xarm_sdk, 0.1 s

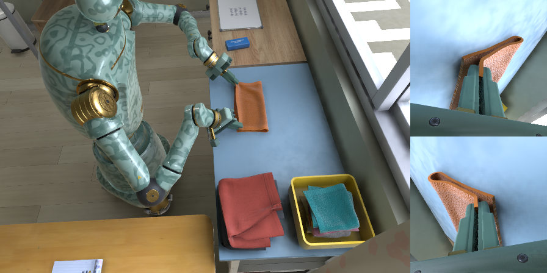R 559 -165 822, 72 21 -66, -67 -1 -74, 3. L 566 57 827, 70 -38 -61, 66 1 75, 3. Base. Camera 464 -781 1695, -3 55 -83, 100 -3 -6
right.set_servo_cartesian([559.0, -165.5, 822.0, -131.5, 7.7, -80.5])
right.set_gripper_position(21)
left.set_servo_cartesian([566.3, 57.2, 827.4, 129.0, 14.9, 73.0])
left.set_gripper_position(21)
base.move(0.0, 0.0, 0.0)

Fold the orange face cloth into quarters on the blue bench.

right.set_servo_cartesian([558.5, -165.5, 823.4, -131.4, 7.6, -80.5])
right.set_gripper_position(152)
left.set_servo_cartesian([565.9, 58.2, 828.8, 129.1, 14.9, 73.0])
left.set_gripper_position(153)
base.move(0.0, -0.1, 0.0)
